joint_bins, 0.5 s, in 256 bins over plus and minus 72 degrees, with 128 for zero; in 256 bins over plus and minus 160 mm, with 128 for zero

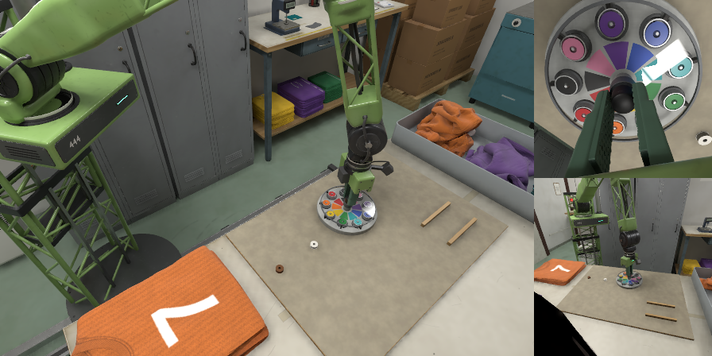R joints -8 61 102 0 17 -18, 856 111 58, 0 0 -100, 43 -90 0, 21. Torso joints 849. Base. Camera 779 -555 741, -18 71 -68, 97 24 -1

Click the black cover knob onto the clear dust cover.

128 127 129 128 129 128 24 128 128 128 128
